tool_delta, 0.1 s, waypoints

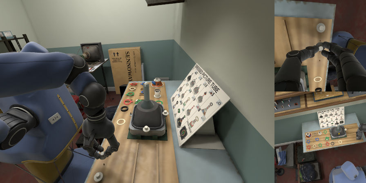R -174 442 334, -10 99 2, -98 -10 16, 8, tips 0 -15 175, 15 16 178, -15 14 178. Base. Camera 522, -4 48 88, 100 8 0

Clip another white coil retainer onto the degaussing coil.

R459499480500500500492t500506498i500493497m500495498 B500500500
